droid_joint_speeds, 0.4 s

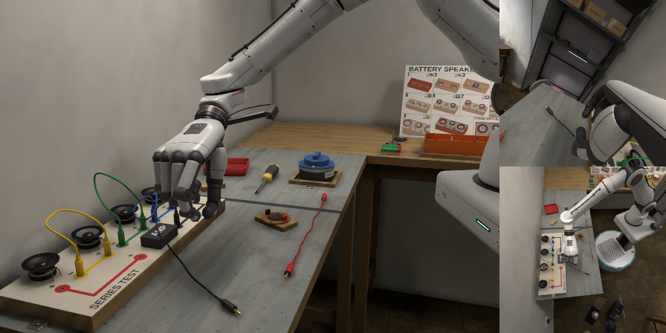R joints 9 40 89 -94 -71 88, 702 112 904, 3 31 -95, 43 85 29, 11, tips 24 44 155, 25 90 156, 9 61 105, -14 57 94, -30 55 85. Torso joints 504. Base. Camera 641 865 1232, -4 -96 -29, -100 4 -2

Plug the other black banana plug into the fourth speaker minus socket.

[-0.17, 0.10, -0.02, -0.07, 0.21, 0.65, 0.92, 0.000, 0.000, 0.000, 0.000, 0.000, 0.000, 0.000, 0.000, 0.000, 0.000, 0.000, 0.000, 0.000, 0.000, 0.000, 0.000, 0.000, 0.000, 0.000]
